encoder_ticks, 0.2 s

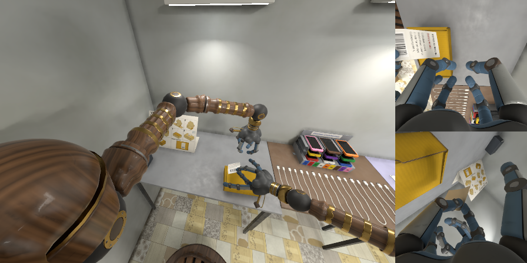R joints 61 76 -125 122 -3 -5 65, 579 -9 1017, 36 85 -37, 19 32 93, 0, tips 0 -8 178, 120 0 175, 0 8 179, -120 0 175. L joints 18 88 -100 81 89 -80 -57, 746 -6 1037, 0 0 -100, 50 87 1, 40, tips 0 30 179, 29 0 179, 0 -30 179, -29 0 179. Torso joints 442. Base. Head 25 42. Camera 114 33 1693, 67 31 -67, 42 -91 0
2743,2908,627,3437,2009,1996,2789,0,0,-8,178,120,0,175,0,8,179,-120,0,175,2249,3049,910,2964,3062,1140,1403,40,0,30,179,29,0,179,0,-30,179,-29,0,179,442,0,0,2048,2333,2527

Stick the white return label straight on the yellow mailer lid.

2784,2944,618,3407,2020,2084,2786,0,0,-4,175,120,0,175,-1,2,175,-120,0,176,2249,3049,910,2964,3062,1140,1403,40,0,30,179,30,0,179,0,-30,179,-30,0,179,442,0,0,2048,2333,2527
